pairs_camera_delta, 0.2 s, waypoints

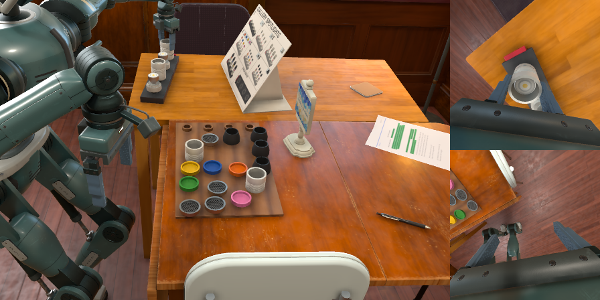R -198 50 807, -4 81 58, -20 56 -80, 110. L -241 -437 1887, -5 81 59, 72 44 -54, 54. Base. Camera 838, 5 -81 -58

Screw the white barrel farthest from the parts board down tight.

R: position x=+0 y=+0 z=+0 rotation rx=+0.0 ry=+0.0 rz=-0.1 | L: position x=+1 y=+0 z=-1 rotation rx=-1.4 ry=+22.9 rz=+16.9 grip=-2 | base forward=+0 left=+0 turn_left=+0.0
